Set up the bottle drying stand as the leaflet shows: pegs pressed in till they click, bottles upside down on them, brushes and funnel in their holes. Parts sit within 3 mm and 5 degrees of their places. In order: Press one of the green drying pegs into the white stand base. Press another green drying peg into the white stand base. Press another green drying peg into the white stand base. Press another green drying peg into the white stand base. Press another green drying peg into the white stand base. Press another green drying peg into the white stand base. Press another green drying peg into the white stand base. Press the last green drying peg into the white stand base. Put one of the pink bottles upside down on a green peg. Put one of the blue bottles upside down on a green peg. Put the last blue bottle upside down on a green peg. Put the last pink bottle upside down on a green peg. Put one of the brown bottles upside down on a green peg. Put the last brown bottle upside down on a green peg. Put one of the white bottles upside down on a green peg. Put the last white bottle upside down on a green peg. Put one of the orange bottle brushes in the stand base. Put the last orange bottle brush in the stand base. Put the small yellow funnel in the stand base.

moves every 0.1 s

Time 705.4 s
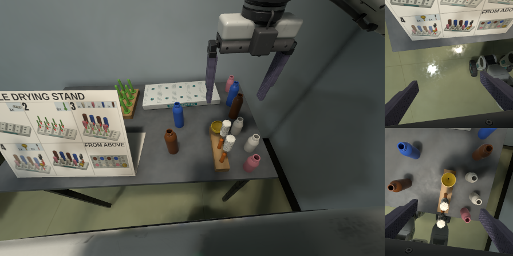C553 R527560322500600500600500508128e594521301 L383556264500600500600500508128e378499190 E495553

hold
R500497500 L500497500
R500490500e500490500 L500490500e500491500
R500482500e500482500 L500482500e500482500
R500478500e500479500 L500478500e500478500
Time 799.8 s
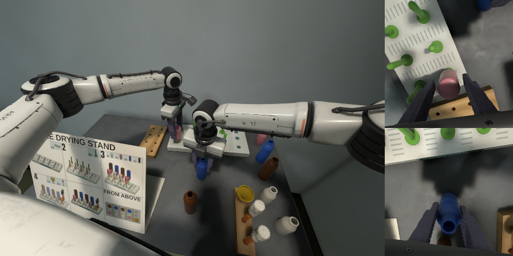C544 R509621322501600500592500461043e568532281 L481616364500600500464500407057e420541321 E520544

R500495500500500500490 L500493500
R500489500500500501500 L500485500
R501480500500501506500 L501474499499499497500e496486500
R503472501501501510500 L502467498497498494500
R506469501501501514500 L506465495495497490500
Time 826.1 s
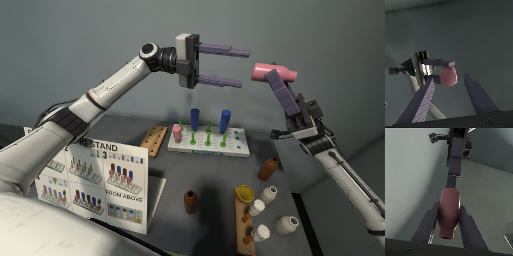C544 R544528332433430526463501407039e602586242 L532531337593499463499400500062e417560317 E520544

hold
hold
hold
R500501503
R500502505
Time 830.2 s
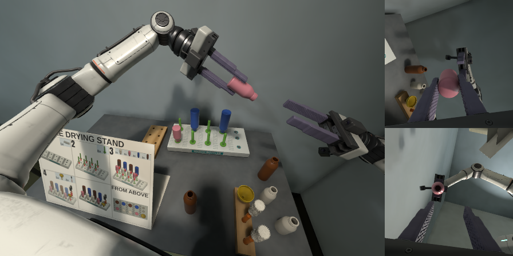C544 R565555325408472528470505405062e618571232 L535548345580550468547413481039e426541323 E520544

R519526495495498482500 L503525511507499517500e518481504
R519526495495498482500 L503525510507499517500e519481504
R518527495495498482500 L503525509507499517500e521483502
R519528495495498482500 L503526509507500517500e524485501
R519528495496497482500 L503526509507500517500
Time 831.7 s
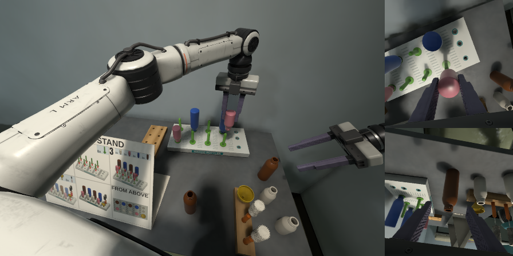C544 R588603319428569511486500401072e622552238 L537590358502600499593498464039e474528317 E520544

R493510501499500497500 L500512501
R495505500 L500506500501500500500
hold
hold
L500500500
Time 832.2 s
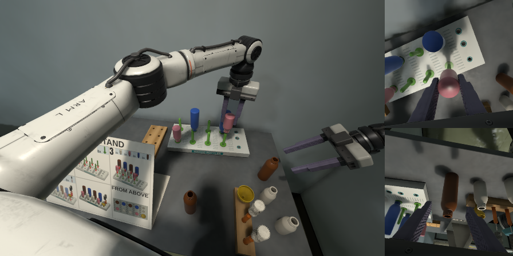C544 R586605319430571510486500401072e622553238 L537593358500600500593501464039e475529316 E520544

hold
hold
R500500499
R500500498
hold
hold
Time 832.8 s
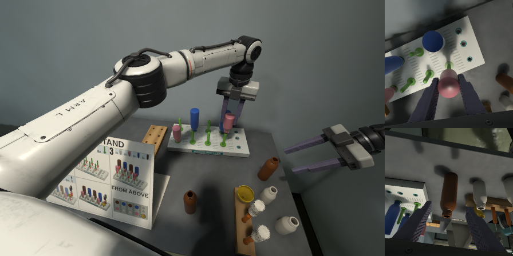C544 R586605319430571510486500401072e622553238 L537593358500600500593500464039e475529316 E520544

R497503501 L500507500
R492509502 L501516500
R483518503 L501531500
R476525504 L500542500
R474525504 L500541500
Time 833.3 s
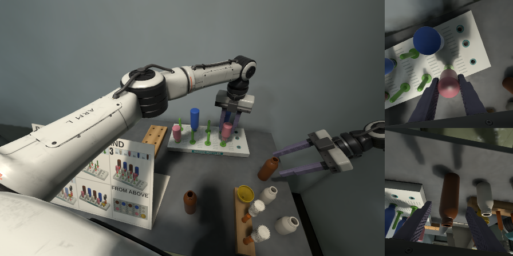C544 R577614320430571510486500401072e621556239 L537608358499600500593501464039e475536316 E520544

R477522503 L500533500e500514499
R486514502 L500520500
R493507501 L500509501
R497503500 L500504500
L500502500
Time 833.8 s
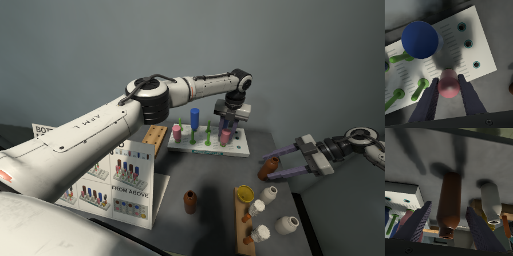C544 R572619321430571510486500401072e619560240 L537615358500600500593500464039e476540316 E520544

hold
R501500501500500500460 L500502500499500500519
R501500501500500500460
R500500500500500500460
R500500500
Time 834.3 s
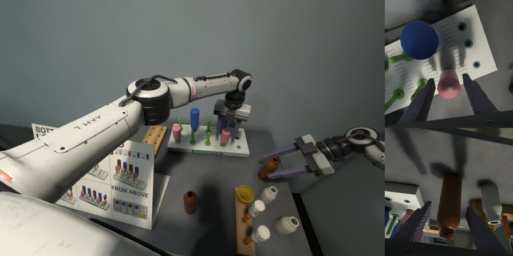C544 R572619321430571510486500401072e619560240 L537616358500600500593500464058e476541316 E520544

hold
R500500500500500500460
R500500500500500500490
R500500500500500500490
R500499500500500500490 L500499500
R500495500 L500493500
R500489500 L500485500500500499500
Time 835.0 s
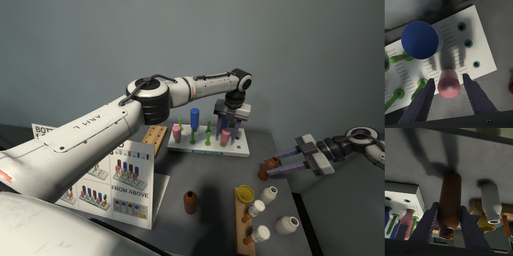C544 R572619321430571510486500401043e619559240 L537615358500600500593500464058e476540316 E520544

R498480501502500505500 L500473500500500497500
R495473502503500510500 L499464500499499494500
R492470502504500513500 L497462499497499489500
R489469504505501516500 L493464498495499485500e455487514
R486469505505501517500 L489466498495499482500
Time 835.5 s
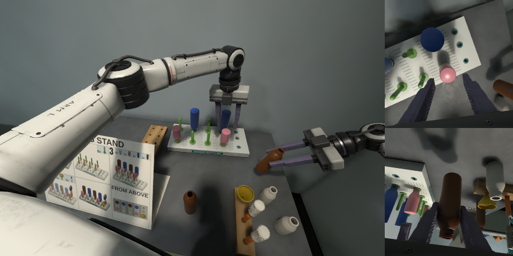C544 R568604322418556515485503401043e620560238 L536596358516599496593484466058e460532322 E520544

R485469505505501517500 L487467498495499482500
R484469506505501516500 L484468498495499482500
R484469506506501516500 L482470497495499482500
R483469506506501517500e497507500 L480470497495498482500
R482468507505501517500e495508501 L480470497495498482508
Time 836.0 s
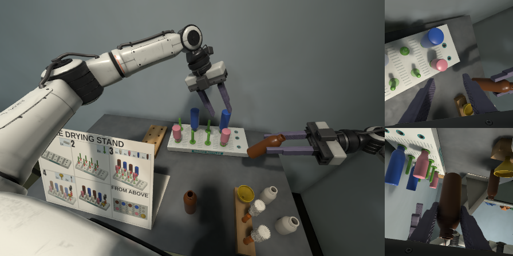C544 R560587326406526520481508402043e619564237 L527578356549587490582450471058e431534324 E520544

R482468507505501516500 L479471496496499482500
R482468506505501516500 L479472496496499482500
R483467506505501517500 L478472495496499482500
R483467507505501517500 L478472495496499483500
R483466507506502517500 L478472495496499483500
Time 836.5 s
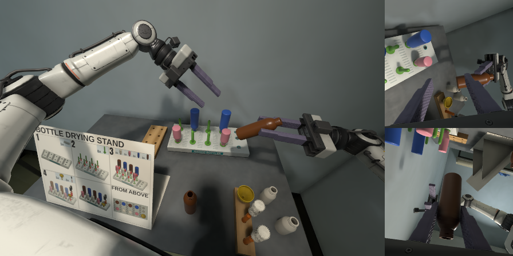C544 R551571329403497523477511403043e614571239 L516564354573567487563426477066e408541317 E520544

R483466507506502516500 L478472494496499482500e467509481
R483467506505501516500 L479471493497499482500e469508480
R482466506505501517500 L480471492497499482500e472507480
R483466507505501517500 L482471491497499482500
R483466507506501516500 L484469491497499482500
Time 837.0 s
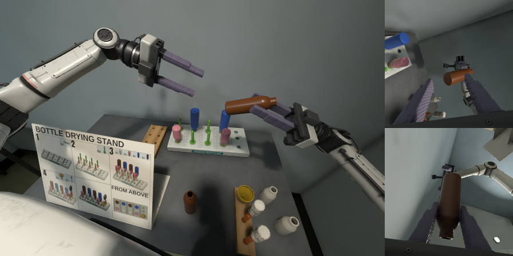C544 R540550333411461523470512405043e606579243 L503546350593534486532407483066e392545306 E520544

R483465506506502516500 L489468490497499482500
R483466506505502516500e478512511 L496468489497499482500
R484466506505501516500e475511513 L507472489498499482500e497516493
R485468506505501516500e473510514 L514479492498500484500e505523499
R489476505503501512500e477508511 L515489496499500491500e509518503
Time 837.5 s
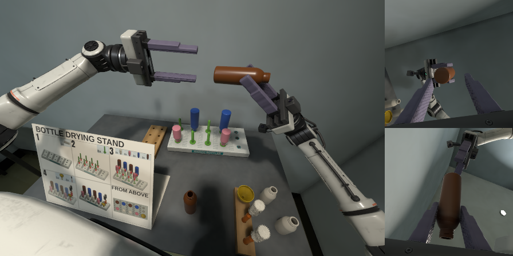C544 R531531336427434519464512407043e593586250 L503531345599501487500401488066e387552300 E520544

R492485503502501508500e484505507 L512496498e507510504
R496492501e493502503 L507499498
R499498500
hold
hold
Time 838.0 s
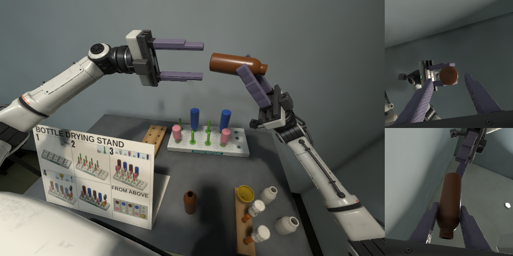C544 R529527337432429519463511408043e589587252 L506529344599499488498401488066e390554302 E520544

hold
hold
L500501500
hold
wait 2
L507499499
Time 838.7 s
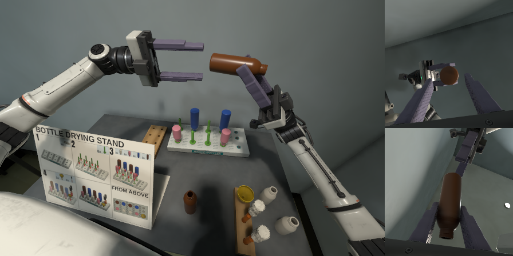C544 R529527337432429519463511408043e589587252 L507530344599499488498401488066e390554302 E520544

L515498498499500500500e511509507
L526499497
L532500497
L525499497
L514499498
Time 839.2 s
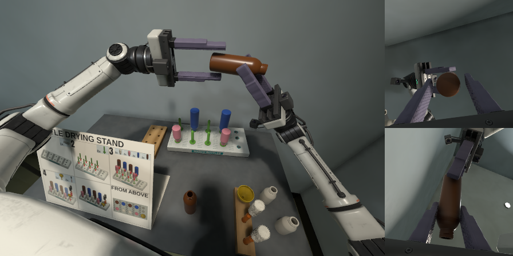C544 R529526337432429519463511408043e589587252 L520529342599499487498401489066e398558307 E520544

L505500499
hold
hold
L500500500500500500460
L500500500500500500460
L500500500500500500460
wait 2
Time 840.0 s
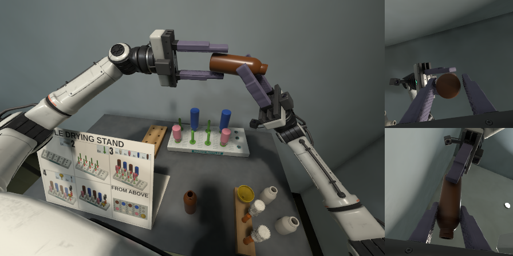C544 R529526337432429519463511408043e589587252 L520529342599499488498401489045e398558308 E520544

L500500500500500500460
R500500500500500500523 L500500500500500500490
L500500500500500500490
L500500500500500500490
hold
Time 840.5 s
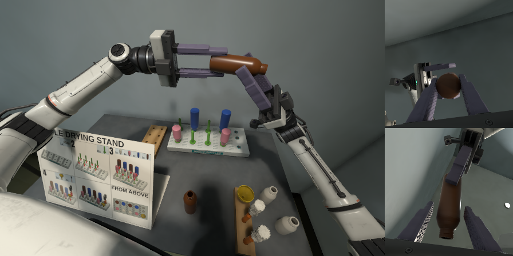C544 R529526337432429519463511408066e589587252 L520529342599499488498401489043e398558308 E520544

hold
hold
R501501500 L499500500
R505505499 L495499502
R510511497 L490500504
R517519495500500499500 L485501507502501502500
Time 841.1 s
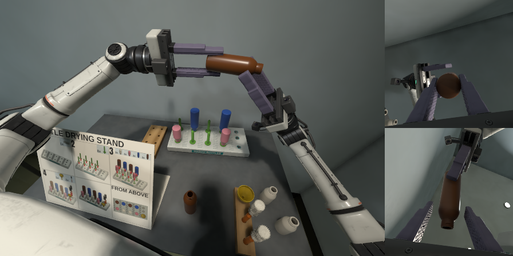C544 R532530336432429519463512408066e590588251 L517529343599500487498401489043e397558307 E520544

R521526493500499497500 L482503509504502505500
R516528490500497491500 L485505511507503509500
R507527488500495485500 L489509513509504512500
R500526486499494483500 L494513515510504514500
R497527485499494483506 L497515517510504514500
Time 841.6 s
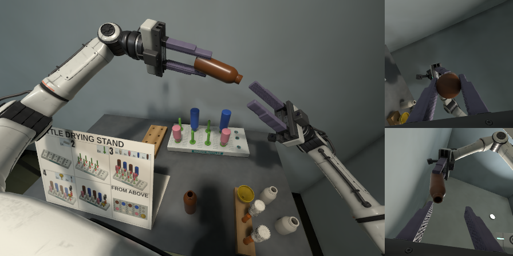C544 R537545330417446514473518405066e598584246 L511534351596522482516405473043e400552310 E520544

R494527484499494483500 L500516517510504513500
R492527484499494482500 L502517517510504513500e518482513
R491526484500495482500 L504517516510504514500e520483512
R490526483499495483500 L505517516510504514500e523485512
R489527483499494483500 L506519515510504513500e521485510
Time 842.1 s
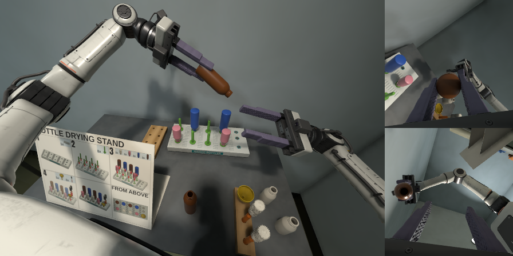C544 R532560321403477505490522403072e607578243 L513544360585548481536419454043e412543318 E520544

R489526484499494482500 L507519515510504513500
R488526484499495482500 L507519516510503513500
R487526484499495483500 L507519515510503513500
R487525484499494483500 L506519514511504514500
R487525484499494483500e507485504 L506520514511504514500
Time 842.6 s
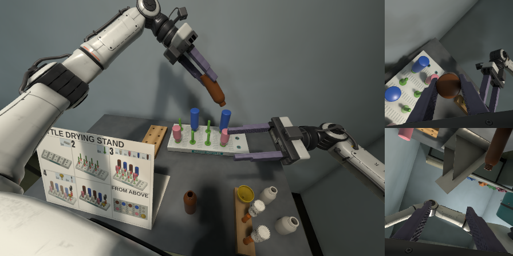C544 R525574312401510495507521402072e611572243 L516555368568572486549441436043e425535323 E520544

R487525484499494483500 L507520514510504513500
R487525484499494482500 L507520514510504513500
R487524485499495482500 L506520514511504513500
R487524486499495483500 L505520513510504513500
R487524486499494483500 L505520512510504513500
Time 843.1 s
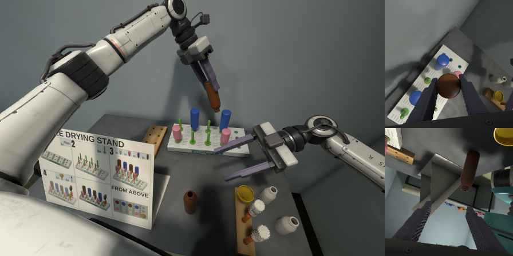C544 R518588303410541484523514404072e613565246 L520566375547588497555467423043e439530324 E520544

R487524486499494483500 L505521512511504514500
R487523486499495483500 L505521512511504513500
R487523487500495483500 L504521511510504513500
R487523489500495483500 L502522508509504512500
R488522490499495484500 L501523506508503510500
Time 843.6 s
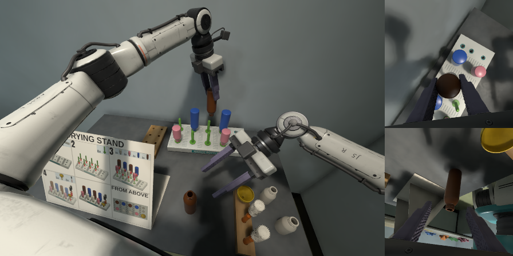C544 R511601296430567475536502407072e608559256 L521578381525596511553496415043e450529323 E520544

R490516492499497490500 L501519503
R492509495 L501512501501500501500
R496504498 L500505500
hold
hold
hold
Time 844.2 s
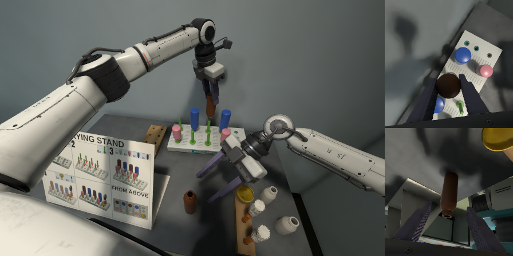C544 R508605294435571473537500407072e605558259 L522583381522597514553500415043e451531323 E520544

R496504499 L500507500e500499501
R492509497 L500516500
R484517494 L500530501
R477524491 L500542500
R476525491e489510505 L500541501
